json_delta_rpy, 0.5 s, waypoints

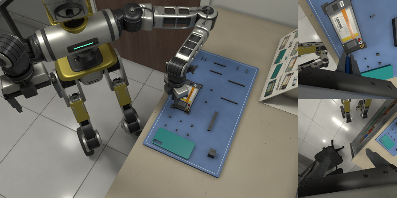R 359 -183 381, 0 0 -100, 0 100 0, 110. L 341 279 66, 0 0 -100, 100 6 0, 12. Base. Camera 910 -45 1059, -52 19 -83, 40 92 -4

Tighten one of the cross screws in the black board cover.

{"left": {"position": {"x": -0.6, "y": -0.9, "z": -5.9}, "rotation": {"roll": 0.0, "pitch": -0.1, "yaw": -23.9}, "grip": 0.08}, "base": {"forward": -0.1, "left": 0.0, "turn_left": 0.0}}
